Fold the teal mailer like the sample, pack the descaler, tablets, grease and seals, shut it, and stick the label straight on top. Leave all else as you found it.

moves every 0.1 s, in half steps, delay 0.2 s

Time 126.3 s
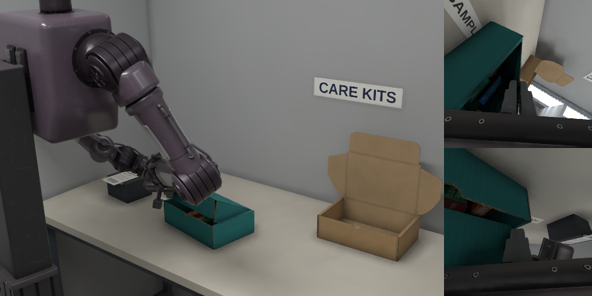C519 R453683662504571571400499506000e481620541 L467679674592538495538412529004e346601680

R499498495 L491516492511502485500
R495496492 L491516492511502485500
R492494490 L491516492510502487500
R496494495
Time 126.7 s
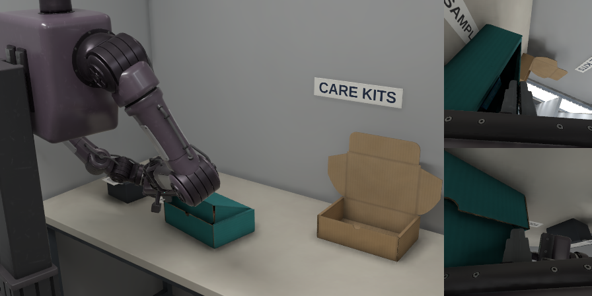C519 R451685661504571570400499506000e480621541 L466681673596527498527406522004e347606676

hold
hold
R485466482493508500500e504498498
R477436468485516503500 L496504495501500498500
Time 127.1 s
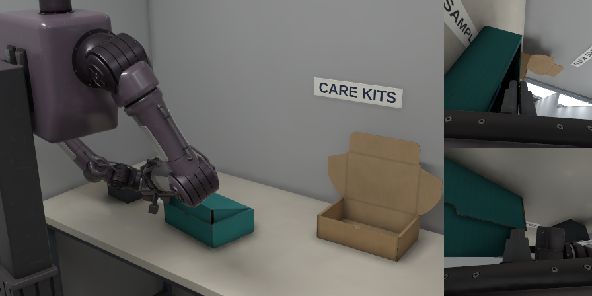C519 R450685660504571570400500506000e480621540 L465683673597522499522404517004e348609674

R512434472484518504500
R559446483482518503500 L495502497498500499516
R591472487482518503500
R600500484482518503500
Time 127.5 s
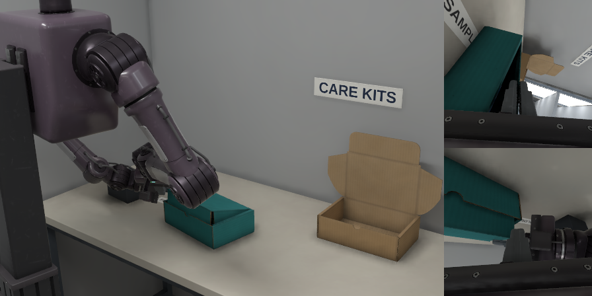C519 R449675655509577563401499516000e480621538 L465683673598522499522404516004e348609673

R581526485485518503500 L499496497
R553538489487514502500 L492490498
R526524495493508500500 L466482499
R508508495 L436478499
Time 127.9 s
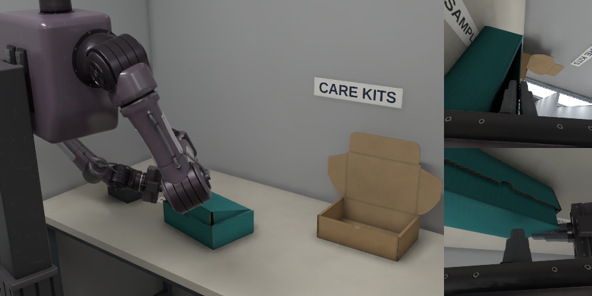C519 R469674653515585551404499529000e476623536 L465683672598522499522404517012e348609674

L418478498
L422480498
R499500497 L454488499
L487496499
